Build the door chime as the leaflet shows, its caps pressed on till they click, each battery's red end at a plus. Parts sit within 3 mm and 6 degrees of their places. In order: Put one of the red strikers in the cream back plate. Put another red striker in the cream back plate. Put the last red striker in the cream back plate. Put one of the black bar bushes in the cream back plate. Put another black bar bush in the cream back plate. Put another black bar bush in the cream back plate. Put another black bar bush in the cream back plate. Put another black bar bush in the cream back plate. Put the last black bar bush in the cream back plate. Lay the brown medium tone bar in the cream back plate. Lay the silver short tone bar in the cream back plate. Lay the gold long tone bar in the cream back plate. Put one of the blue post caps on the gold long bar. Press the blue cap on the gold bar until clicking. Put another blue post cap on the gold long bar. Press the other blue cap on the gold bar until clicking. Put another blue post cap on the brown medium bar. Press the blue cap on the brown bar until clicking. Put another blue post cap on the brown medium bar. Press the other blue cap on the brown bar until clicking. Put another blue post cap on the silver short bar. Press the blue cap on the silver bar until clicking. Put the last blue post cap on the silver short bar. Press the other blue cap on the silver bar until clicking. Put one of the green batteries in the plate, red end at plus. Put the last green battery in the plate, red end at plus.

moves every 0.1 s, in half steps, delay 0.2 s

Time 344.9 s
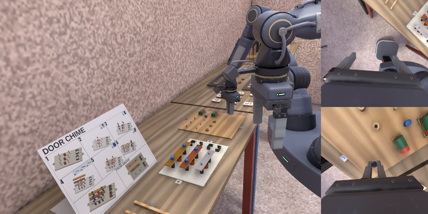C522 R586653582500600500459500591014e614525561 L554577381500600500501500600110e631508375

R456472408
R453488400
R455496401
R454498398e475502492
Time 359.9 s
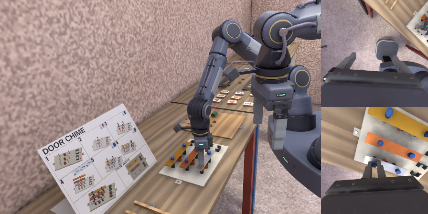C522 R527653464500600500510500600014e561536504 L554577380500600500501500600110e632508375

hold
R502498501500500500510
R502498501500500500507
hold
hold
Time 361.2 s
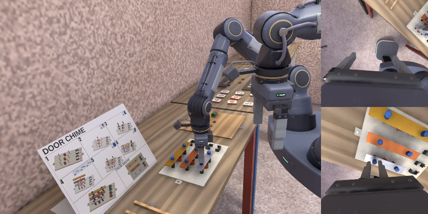C522 R527649464500600500510500600021e563534505 L554577380500600500501500600110e632508375

hold
hold
R502498501
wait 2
R502500501
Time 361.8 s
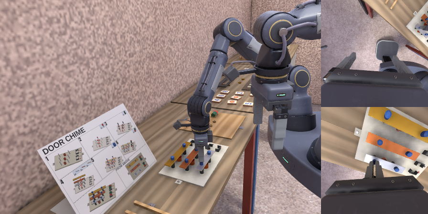C522 R527649464500600500510500600000e563534505 L554577381500600500501500600110e632508375

R502504501
R502510501
R502512501
R502516501
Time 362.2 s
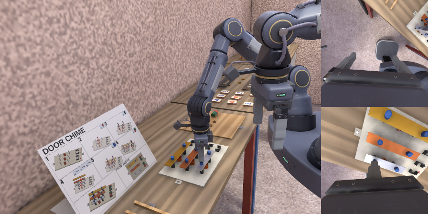C522 R527649464500600500510500600000e563534505 L554577381500600500501500600110e632508375

R501522503
R501526503
hold
hold
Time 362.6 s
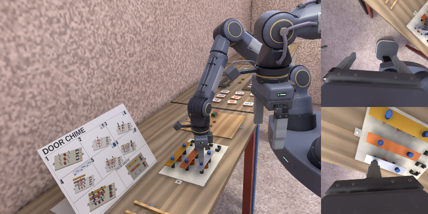C522 R527650464500600500510500600000e562535505 L554577381500600500501500600110e632508375

R503504503
R503484508500500500540
R507468533500498500500
R513460561499494502500
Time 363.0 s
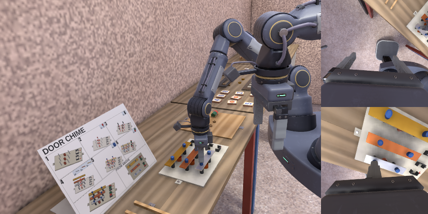C522 R527650464500600500510500600000e562535505 L554577380500600500501500600110e631508375

R517472588499488502500
R517484605500480500500e529482580
R518494610501476498500e529490580
R519498612500474500500e533492575
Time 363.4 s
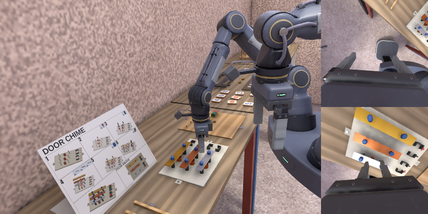C522 R529644479499600500503500600040e568529515 L554577380500600500501500600110e632508375

R519500610500472500500e537494570
R521500613502472501500e539496566
R519498610502472501500
R519498610500472500500
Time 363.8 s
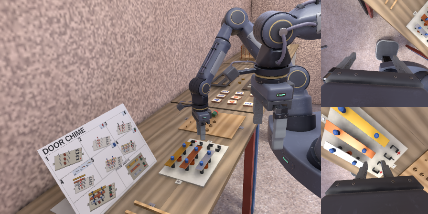C522 R533643504500600499483501598040e576527532 L554577381500600500501500600110e632508375

R519500610500472500500
R519500612500472500500
R518498610500472500500
R519498610503472499500
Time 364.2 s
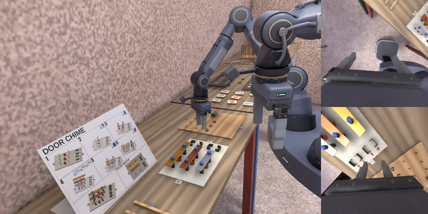C522 R537643528499600499462500593040e585526545 L554577381500600500501500600110e632508375

R518500608502472501500
R518500608500474500500
R519498612500472500500
R519498610502472501500
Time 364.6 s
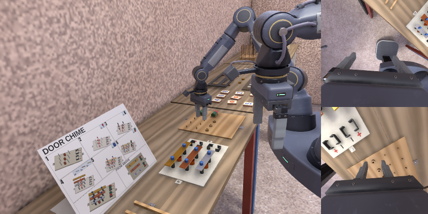C522 R541643553500600499444500583040e594528554 L554577381500600500501500600110e632508375

R519500610502472501500
R518500610500472500500
R519500610500472500500e523534541
R519504610502472501500e521538540
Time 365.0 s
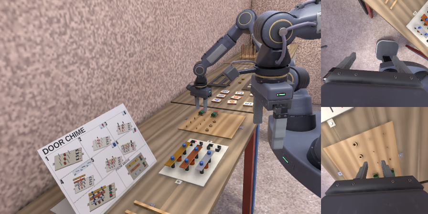C522 R544643577500600499428500569040e600531562 L554577381500600500501500600110e632508375

R520514604502476501500e513544539
R518526597500482500500
R512536563500490500500
R506538530
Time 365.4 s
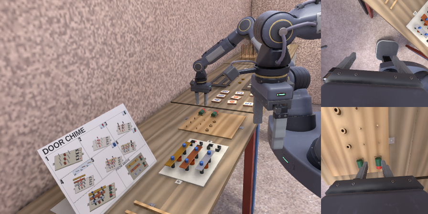C522 R549647604500600499415501553040e605543573 L554577381500600500501500600110e632508375

R503524510
hold
hold
hold
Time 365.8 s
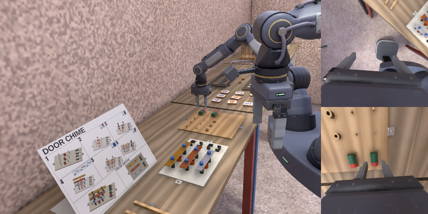C522 R549653608500600499414501552040e604548576 L554577381500600500501500600110e632508375

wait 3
R501496496
hold
hold
R501498498
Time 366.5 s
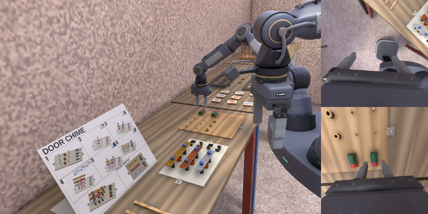C522 R549652608500600499415500552040e604547576 L554577381500600500501500600110e632508375

hold
R501504498
R503514499
R503524499
R503534499
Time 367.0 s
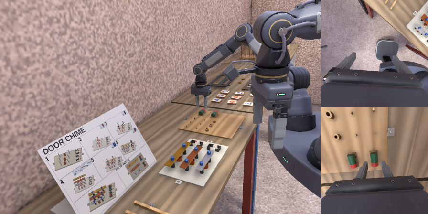C522 R549654608500600499414500552040e603548576 L554577381500600500501500600110e632508375

R503536499
R503528499
R503516499
hold
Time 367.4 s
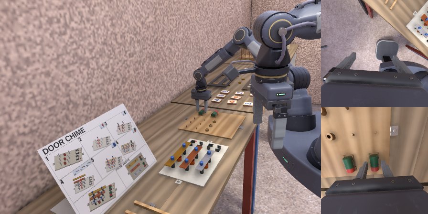C522 R549661608500600499415501552040e602552578 L554577381500600500501500600110e632508375

hold
R501498498500500500460
hold
hold
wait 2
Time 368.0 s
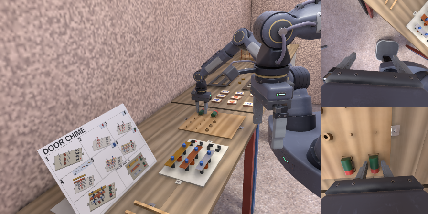C522 R549662608500600499415501552038e601553578 L554577381500600500501500600110e632508375

hold
R503494499
R503474499
R502450494502502501500
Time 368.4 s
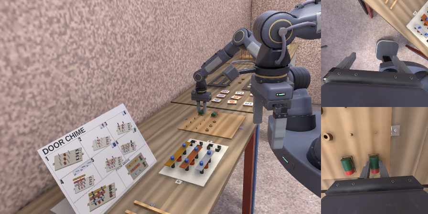C522 R549662608500600499415501552025e601553578 L554577381500600500501500600110e632508375

R501428475502510501500
R501420453500520500500
R500436438498530499500
R501462425498536499500
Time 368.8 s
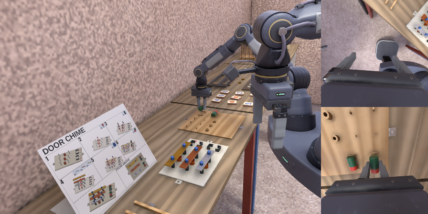C522 R549653606500600500416500555025e603546575 L554577381500600500501500600110e632508375

R499480418500538500500
R499488418500538500500
R500494416500538500500
R501498419500538500500
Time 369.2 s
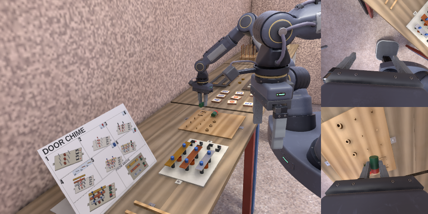C522 R549643590500600500433500574025e604534566 L554577381500600500501500600110e632508375

R501498419500538500500
R500498416498538499500e490482475
R500498416500538500500e490484477
R500498416500540500500e487484473
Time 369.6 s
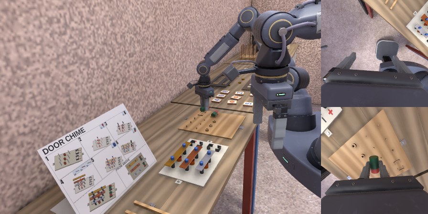C522 R549643573500600500457500590025e602528559 L554577381500600500501500600110e632508375

R499498418499538502500e484484470
R499498418499538502500
R501498419498538499500
R501498419498538499500
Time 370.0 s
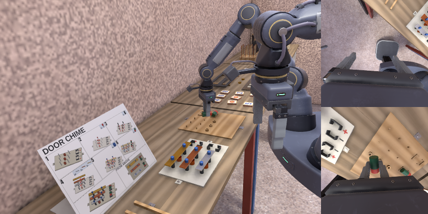C522 R548643554500600500484500599025e599524553 L554577381500600500501500600110e632508375

R499498418500538500500
R499498418500538500500
R501500421500538500500
R501500419500538500500
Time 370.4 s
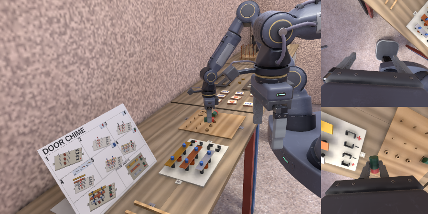C522 R548643536500600500513500599025e594521545 L554577381500600500501500600110e632508375

R500504412500538500500
R501510415498536499500
R500524429497524501500
R501538447499514502500
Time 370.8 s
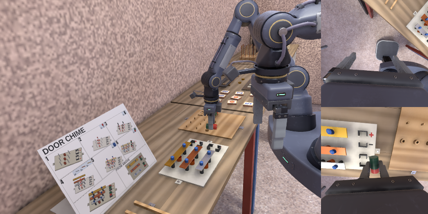C522 R548643518500600501541499591025e588520536 L554577381500600500501500600110e632508375

R502544473
R501542492
R503528499
hold
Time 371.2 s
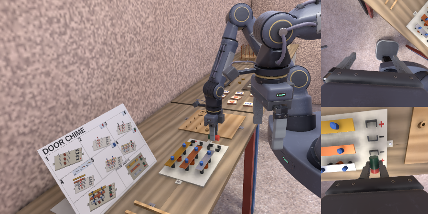C522 R548652506500600500552500585025e576524526 L554577381500600500501500600110e632508375

hold
hold
hold
hold
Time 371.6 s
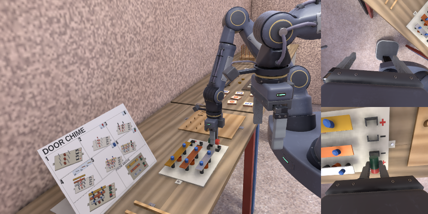C522 R548655506500600500552500585025e575525525 L554577381500600500501500600110e632508375

R501500503
hold
R501500503
hold
R502498501
hold
R502504501
R502516501
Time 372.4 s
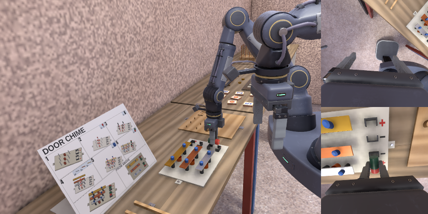C522 R548655506500600500552500585025e575525525 L554577381500600500501500600110e632508375

R502520501
R502518501
R502518501e485514501
R500518500
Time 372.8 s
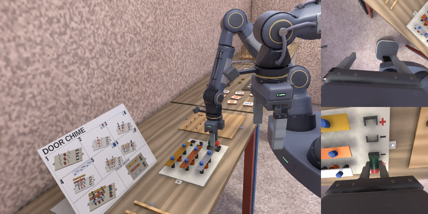C522 R548658506500600500552500585025e573527524 L554577381500600500501500600110e632508375

R502516501
R502518501
R502516501
R502510501
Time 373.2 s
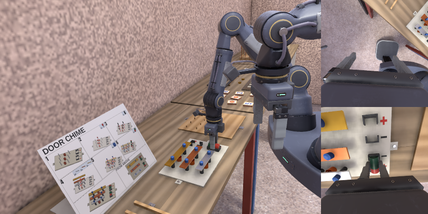C522 R548662506499600500552500585025e569530523 L554577381500600500501500600110e632508375

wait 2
R502504501
R502500501500500500511
hold
R502498501
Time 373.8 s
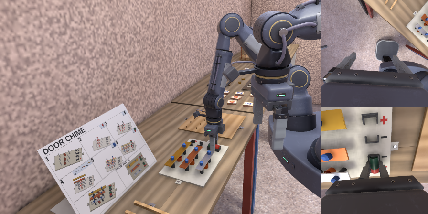C522 R548662506499600500552500585025e569530523 L554577381500600500501500600110e631508375

hold
R502494501
R502476501
R503454503500502500500
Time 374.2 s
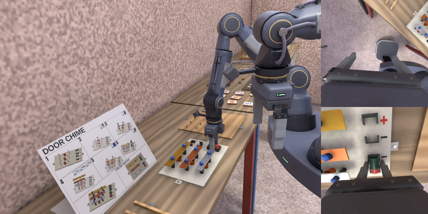C522 R548662506500600500552500585036e569530523 L554577381500600500501500600110e632508375

R508438524500510500500
R512436546500518500504
R517454562500526500500
R516474570500534500500
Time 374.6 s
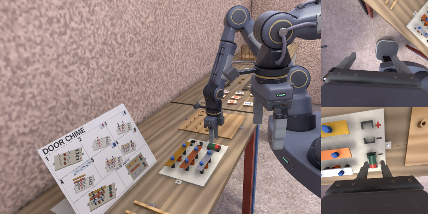C522 R548651510499600500556500583036e577524528 L554577381500600500501500600110e632508375

R515490572501536498500
R516496575500538500500
R517498573500538500500
R517498573500538500500
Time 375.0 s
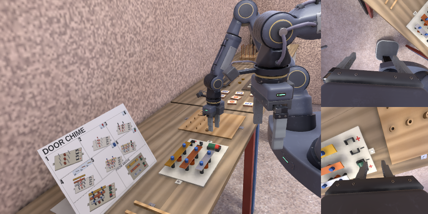C522 R551646525500600500575500566040e588520535 L554577381500600500501500600110e632508375

R517498573500538500500
R517498571500538500500
R517500573500538500500
R517500573500538500500
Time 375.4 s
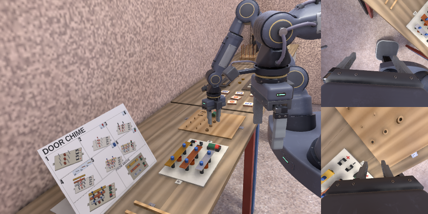C522 R555646541500600500591500541040e593519541 L554577381500600500501500600110e632508375

R517498573502536501500
R516498570502536501500e515508523
R516500570500538500500
R517500571500538500500
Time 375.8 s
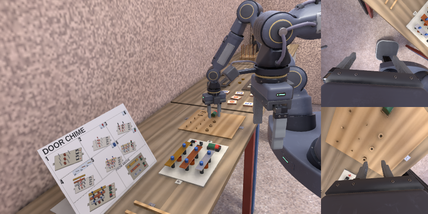C522 R558646558500600500599500513040e596520545 L554577381500600500501500600110e632508375

R517498571500536500500
R517498573500536500500
R516500570502536501500
R517502571502538501500
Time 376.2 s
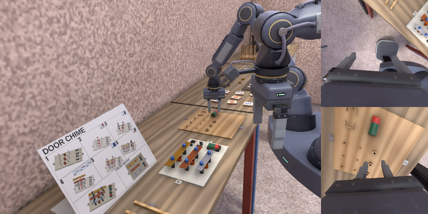C522 R561646574500600500599500484040e599522550 L554577381500600500501500600110e632508375

R519506578500538500500
R519514578500534500500
R516524560500522500500
R510528536
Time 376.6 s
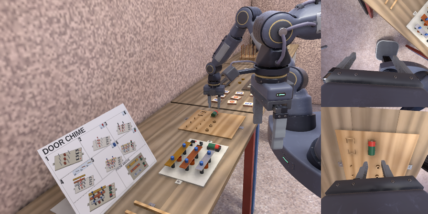C522 R565647590500600500590500457040e598526555 L554577381500600500501500600110e632508375

R504518517502502501500
hold
hold
R501498496
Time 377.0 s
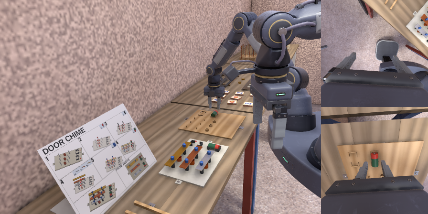C522 R566652598500600500587500450040e596532560 L554577381500600500501500600110e632508375

hold
hold
hold
R501498496
hold
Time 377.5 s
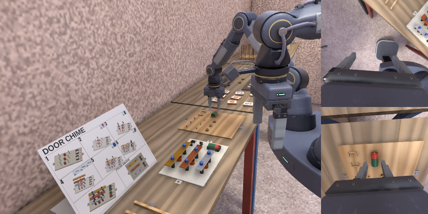C522 R566652598500600500587500450040e596531560 L554577381500600500501500600110e632508375

hold
hold
R503508499500502500500
R504518500500504500500
R504530501500504500500
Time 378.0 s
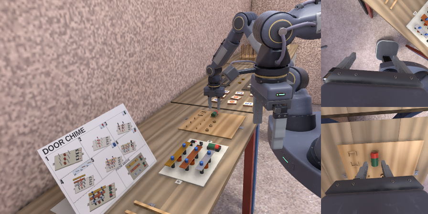C522 R566652597500600500587500451040e596531560 L554577381500600500501500600110e632508375

R502536501500504500500
R501532498
R503522499
R503510499
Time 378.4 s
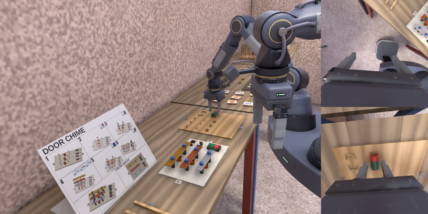C522 R567659597500600500585500448040e593535562 L554577381500600500501500600110e632508375

hold
hold
R503498499500500500460
hold
hold
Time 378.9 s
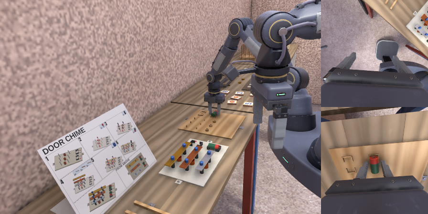C522 R567662597500600500585500448040e592537563 L554577381500600500501500600110e632508375

hold
hold
hold
R501486498
R501462498
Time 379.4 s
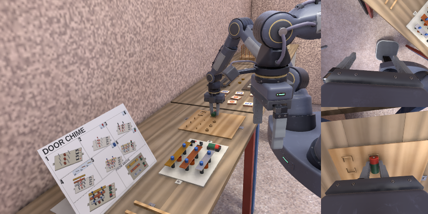C522 R567662597500600500585500448025e592537563 L554577381500600500501500600110e632508375

R497438490500496500500
R491422473500488500500
R482428457500478500500
R474450445500468500500e520466471
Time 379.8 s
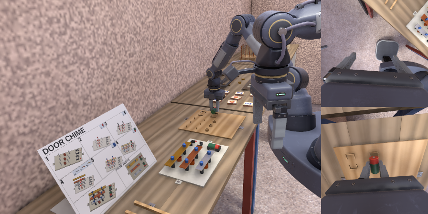C522 R566655597500600500586500449025e595533560 L554577381500600500501500600110e632508375

R472476440500464500500
R473488438500462500500
R471492437500462500500
R471496435500462500500
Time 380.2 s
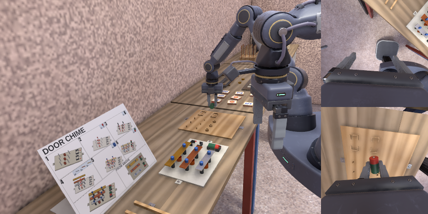C522 R561644586500600500595500469025e599524553 L554577381500600500501500600110e632508375

R473498436500462500500
R471498435497462501500
R471498437498464499500
R471498435500462500500
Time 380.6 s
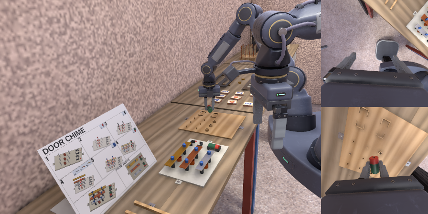C522 R554643570500600501600500501025e597522549 L554577381500600500501500600110e632508375

R471498435500462500500
R471498435499462502500
R471498437499462502500
R473498438500462500500
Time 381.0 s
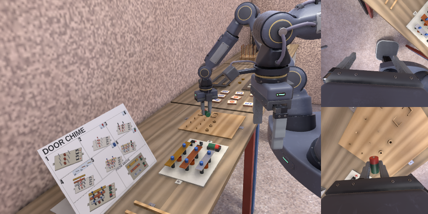C522 R548643558500600500596500526025e594522546 L554577381500600500501500600110e632508375

R473500436500464500500
R471498435500462500500
R471498435500462500500
R473500438500464500500
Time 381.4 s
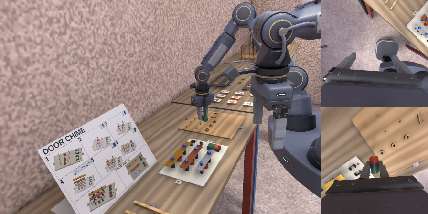C522 R541643544500600500585500553025e589522543 L554577381500600500501500600110e632508375

R471502437500462500500
R470504435499462502500e468516490
R473516438499470502500e462522487
R477532448500482500500
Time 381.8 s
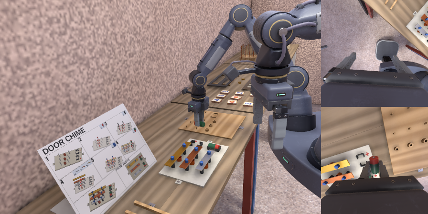C522 R534643530500600500566500575025e583524539 L554577381500600500501500600110e632508375

R484542464500490500500
R493546484
R499536497
R502516501
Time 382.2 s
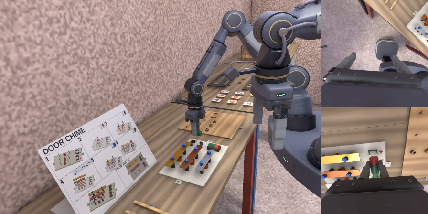C522 R529650518500600500553499585025e574530535 L554577381500600500501500600110e632508375

hold
hold
hold
hold
